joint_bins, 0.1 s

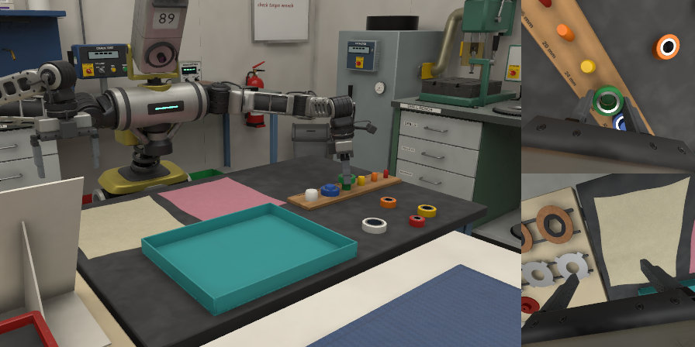R joints 157 81 -133 123 110 -105 41, 309 -348 166, 0 0 -100, 0 100 0, 110. L joints 78 57 -70 86 75 -97 -109, 508 372 52, 10 10 -99, 71 -71 0, 49. Torso joints 290. Base. Camera 1395 -621 473, -76 58 -30, 61 80 0

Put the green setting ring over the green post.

128 128 128 128 128 128 128 255 126 128 128 128 127 131 128 90 128 128 128 128
